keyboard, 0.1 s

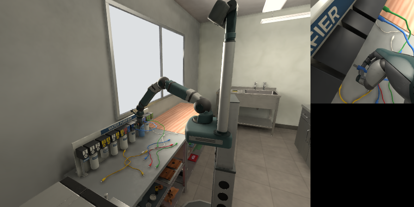R -216 595 1310, -52 78 -36, 47 61 64, 0, tips 18 36 106, 19 59 107, 7 44 63. Base. Camera 768, -1 25 97, 100 4 0

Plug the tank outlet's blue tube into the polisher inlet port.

> a2 w1 x1
